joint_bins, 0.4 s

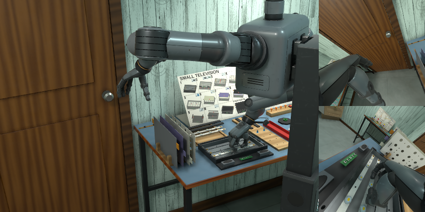R joints -30 30 -16 103 60 -46 -70, 276 -243 10, 1 2 -100, 51 86 2, 13, tips 17 26 107, 26 67 109, 6 43 74, -13 40 66. L joints 83 86 -86 118 -116 54 -118, 529 199 402, 0 1 -100, -100 0 0, 96, tips 17 13 122, 29 -106 123, 6 -107 125, -18 -107 121. Torso joints 866. Base. Camera -432 1310 968, 56 -73 -39, -81 -59 -5

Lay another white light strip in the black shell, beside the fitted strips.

127 130 135 140 125 117 137 36 128 128 128 128 128 128 128 128 128 128 128 128 128 128 128 128 128 128 128 255 128 128 128 128 128 128 128 128 128 128 128 128 128 128 128 128
